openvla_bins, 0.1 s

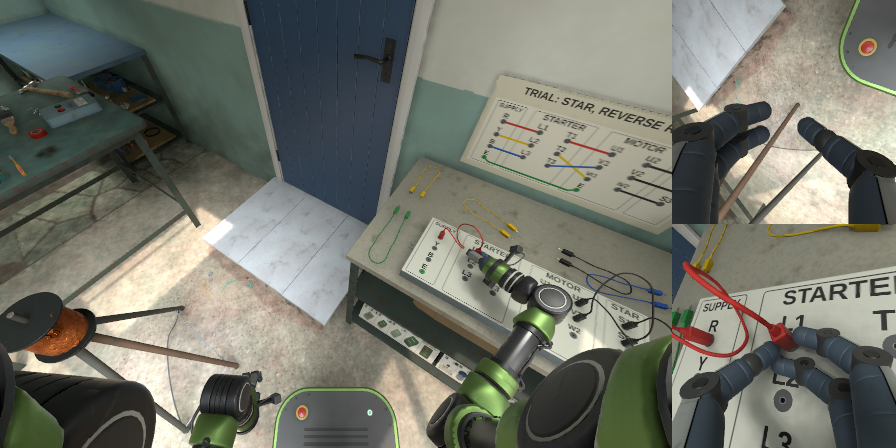R 434 97 823, 4 -24 97, 87 48 9, 0, tips 0 -12 144, 12 16 145, -12 -4 140. L -220 450 732, -7 20 98, 16 97 -18, 22, tips 0 20 145, 12 -19 146, -12 -19 146. Base. Head 0 53. Camera 1551, 0 -60 -80

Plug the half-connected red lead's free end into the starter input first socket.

128 127 127 128 128 128 46 128 128 128 128 129 128 128 134 129 128 128 128 128 128 128 45 128 128 128 128 128 128 128 128 128 128 128 128 128 128
